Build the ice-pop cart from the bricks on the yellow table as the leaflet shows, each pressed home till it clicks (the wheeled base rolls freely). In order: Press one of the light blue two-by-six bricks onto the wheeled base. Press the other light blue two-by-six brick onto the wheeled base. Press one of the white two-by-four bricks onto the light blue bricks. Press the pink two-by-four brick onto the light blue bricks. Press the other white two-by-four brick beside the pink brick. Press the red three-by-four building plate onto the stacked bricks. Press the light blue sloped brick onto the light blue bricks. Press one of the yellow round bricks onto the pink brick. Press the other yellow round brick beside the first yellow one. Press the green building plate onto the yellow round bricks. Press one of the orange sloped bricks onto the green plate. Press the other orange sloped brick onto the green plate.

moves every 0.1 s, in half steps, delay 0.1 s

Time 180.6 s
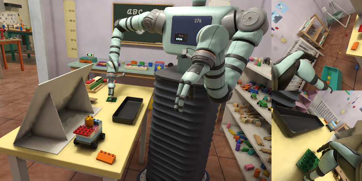C520 R463607521500600500496500400050t513497605i513582606m505536562e471498576 L536548370500600500561500580080t513510603i518411604m503410605e586557423

R503512499
R503514499
R502510501
R502506501
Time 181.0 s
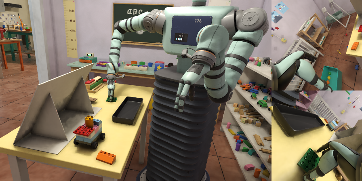C520 R463610521500600500496500400050t513497605i513582606m505536562e471501576 L536548370500600500561500580080t513510603i518411604m503410605e586557423

R502502501
Rt500501500
Rt500506501i500495501m500500499
Rt500510501i500491501m500500497
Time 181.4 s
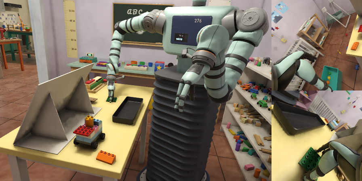C520 R463611521500600500496500400050t513497605i513582606m505536562e471502575 L537548370500600500561500580080t513510603i518411604m503410605e586557423

Rt500512501i500489501
Rt500512501i500489501m500500497
Rt501513500i501487500m500500497
Rt501513500i501487500
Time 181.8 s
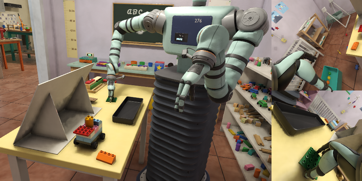C520 R463610521500600500496500400040t512503605i512576606m505537558e471502575 L537548370500600500561500580080t513510603i518411604m503410605e586557423

R502504501m500500497
Rt501513500i501487500
Rt501514500m500500497
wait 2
Rt501513500i501489500m500501498
R503502503t501512500
R503500503
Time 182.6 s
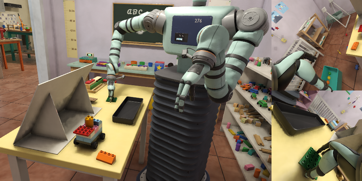C520 R463610521500600500496500400040t512504605i512575606m505537553e471502575 L537548370500600500561500580080t513510603i518411604m503410605e586557423

R502498501t501510500i501490500
hold
R504496501t500509500
R504492501
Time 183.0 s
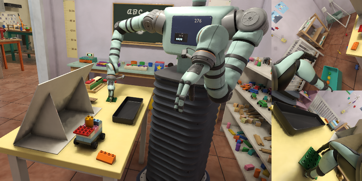C520 R463610521500600500496500400040t513504605i513575606m505538553e471501576 L536548370500600500561500580080t513510603i518411604m503410605e586557423

R503490499
R502486501
R502484501
R502482501t500509499i500491500
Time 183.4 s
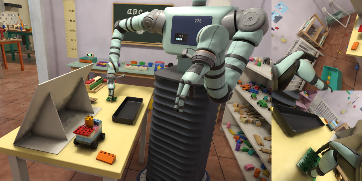C520 R463608521500600500496500400032t513509605i513570606m505538553e471499576 L537548370500600500561500580080t513510603i518411604m503410605e586557423

R502482501t500509499i500492499
Rt500509499i500492499
Rt501511499i501490499
R503496499i501489499
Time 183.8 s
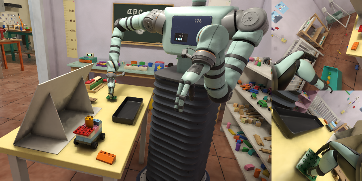C520 R463606521500600500496500400030t513510605i513568606m505538553e471497576 L536548370500600500561500580080t513510603i518411604m503410605e586557423

Rt501512498
hold
R502494501
R502492501
R502492501
R502492501
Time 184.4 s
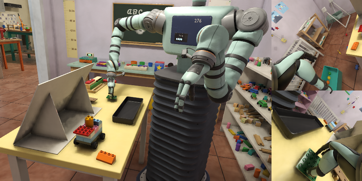C520 R463605521500600500496500400030t513510605i513568606m505538553e471497576 L536548370500600500561500580080t513510603i518411604m503410605e586557423

hold
R504494501
R504492501
R502492501
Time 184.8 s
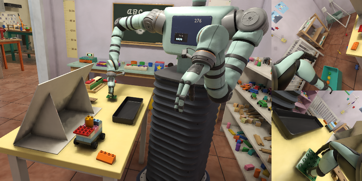C520 R463604521500600500496500400030t513510605i513568606m505538553e471496576 L536548370500600500561500580080t513510603i518411604m503410605e586557423

R502492501
R503492499
hold
hold
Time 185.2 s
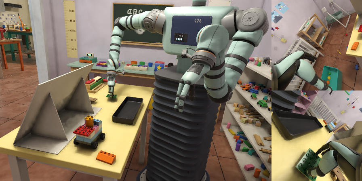C520 R463603521500600500496500400030t513510605i513568606m505538553e471495576 L536548370500600500561500580080t513510603i518411604m503410605e586557423

hold
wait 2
R504478495
R504460484
R506454466502502501500
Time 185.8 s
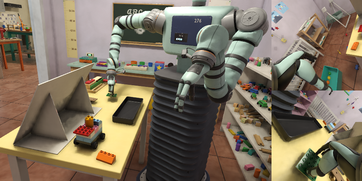C520 R463599519500600500496500400030t513510605i513569606m505538553e471492576 L536548370500600500561500580080t513510603i518411604m503410605e586557423

R510454446
R512458430503504499500
R512464423
R513470420501504498500
